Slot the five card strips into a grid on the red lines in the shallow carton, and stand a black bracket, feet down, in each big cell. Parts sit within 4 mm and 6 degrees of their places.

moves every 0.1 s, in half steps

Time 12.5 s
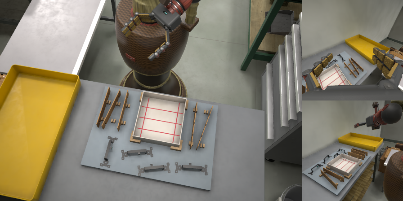C562 R489690406429537440435497576132e493592508

R500496504
B497501506
B488504520
B478506538
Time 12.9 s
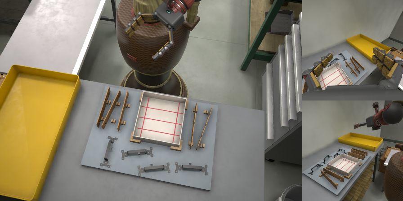C562 R495690407431538438432497573132e495592509

B469508552
B464509560
R500498504 B464510559
B470509551
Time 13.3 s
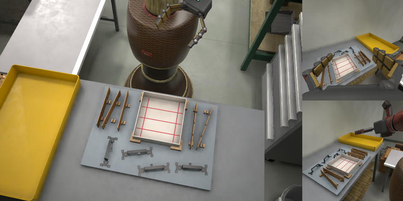C562 R525690418443537427420497561132e505592517

B479506537
B489503519
hold
hold
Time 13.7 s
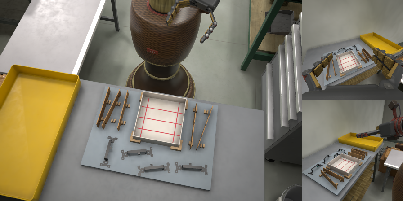C562 R531690422446537424418497557132e509592521

hold
hold
hold
hold
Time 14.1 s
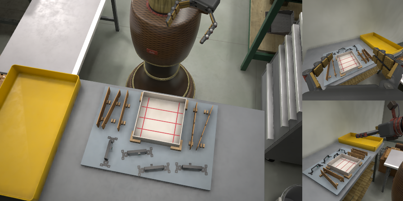C562 R532690421446537424418496556132e510592521

hold
hold
R512500488502496498460
R529502470504494498460
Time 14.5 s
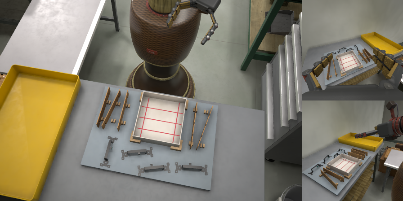C562 R532690420448538424417497556132e510592520

R541504447506488496460
R541508425508484494500
R528510408510478492460
R514510402512474492460
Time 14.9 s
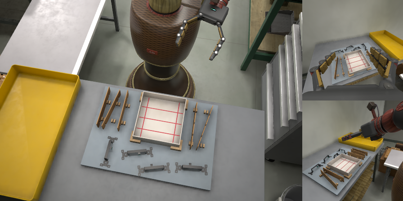C562 R541693401459546421410496544113e517592515

R510508400512474492460
R516508402512474492460
R526508406512474492460
R529506414510476492460
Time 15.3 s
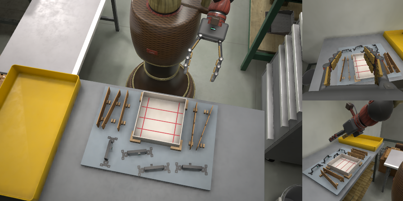C562 R545696380476555420404498527076e522591507

R523504436508480492460
R515500462504486496460
R506496486502492498460
R502494500500498498462
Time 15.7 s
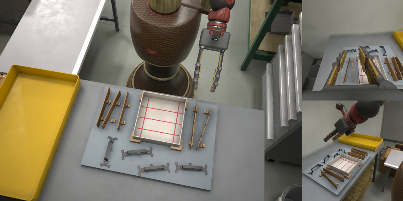C562 R548697372484559421402500519040e524591501

hold
hold
hold
hold
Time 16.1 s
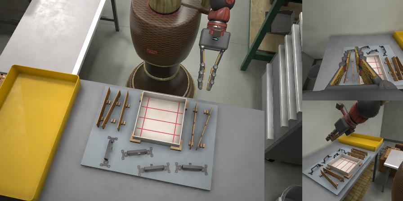C562 R548697372484559421402500519016e524591501

R498496504
R496494506
hold
hold
R500496502
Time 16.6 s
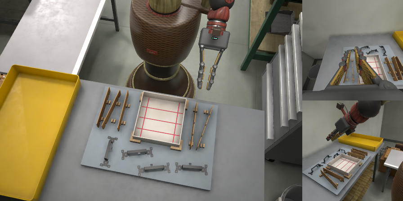C562 R548696372485559421402500519016e524591502

hold
R498498502
R498506504e502512498
R498516504e502524498
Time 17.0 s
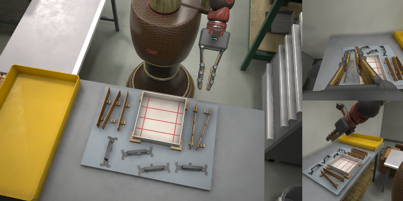C562 R548697372484559421402500519016e524592502

R498526504e502532496
R500532502e502538496
R500544502e502546494
R498552504e504552492
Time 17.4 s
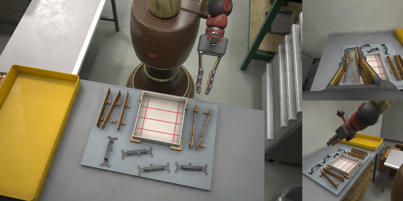C562 R548706372484559421402500519016e524600501

R498550504e504550492
R498546504e502548494
R500540502e502546496
R500538502e502546496
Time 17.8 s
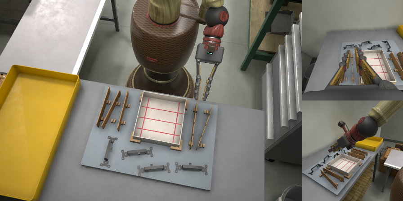C562 R548717372484559421402500519016e524611501

R498538502e502544496
R498540504e502544496
R498540504e502544496
R500540502e502544494
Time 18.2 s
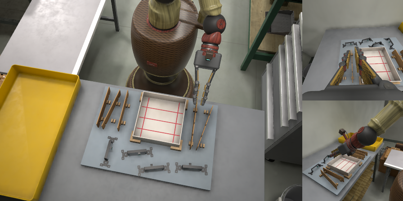C562 R548726372484559421402500519016e524620501

R500540502e502544494
R498540502e502544496
R498538504e502544496
R498536504e502542496
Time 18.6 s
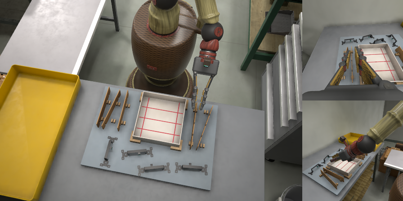C562 R548736372484559421402500519016e524630501

R500536502e502540496
R500536502e502542496
R498538502e502542496
R498536504e502542496
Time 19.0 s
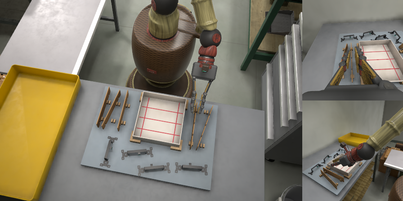C562 R548744372484559421402500519016e524638501

R498536504e502540496
R500532502e502538498
R500524502e500536500
R498512502e500524500
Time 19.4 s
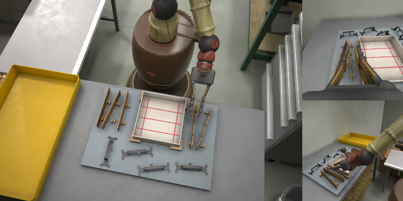C562 R548751372484559421402500519016e524647501

R498502502
hold
hold
hold
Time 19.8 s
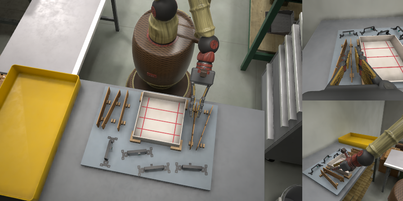C562 R548752372484559421402500519016e524648502

hold
R506512502500498500500
R512526498500496498500
R510536498
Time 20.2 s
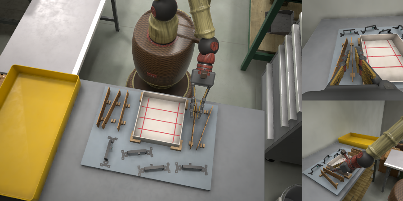C562 R550756372486559421402501518016e525649500

R502534502
R500530504
R498524504500500500484
R498514502
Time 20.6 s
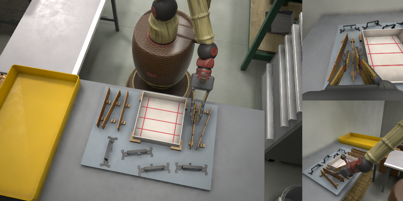C562 R550763372486559421402501518016e526652497

R500504502
R500500502
hold
hold
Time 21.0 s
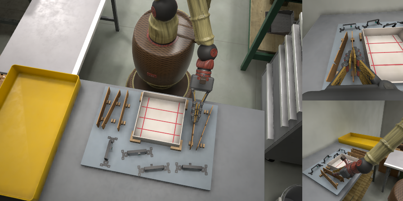C562 R550764372486559421402501518003e526653496

hold
hold
hold
R500476504
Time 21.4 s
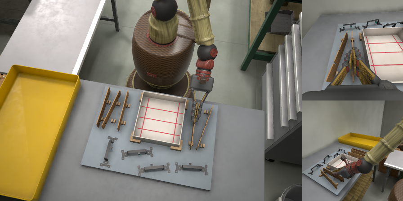C562 R550764371486559421402501518002e526653496

R500454504
R498434502
R494426502
R474430506
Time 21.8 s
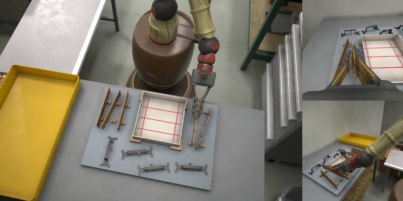C562 R550752372486559420402501517002e524647502

R448446513502500500500
R420468517502500500500
R402488520502502500500
R394498522502502500500
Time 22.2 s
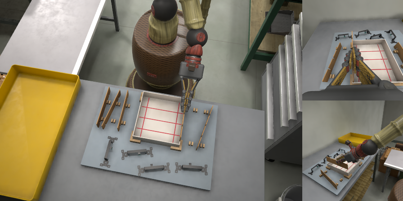C562 R534745375487560421402501517002e519644511

R394500522504502502500
R394500522
R396500520504502502500
R400502522
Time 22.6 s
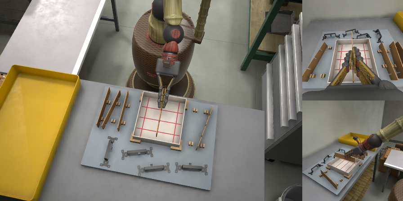C562 R512746379487562423401500517002e518644519

R408502518
R436510515502502502500
R466516509
R488514504
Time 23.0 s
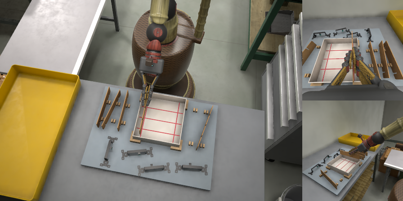C562 R498748382486563424402499518002e519647520

R496502502500500500500
hold
hold
hold
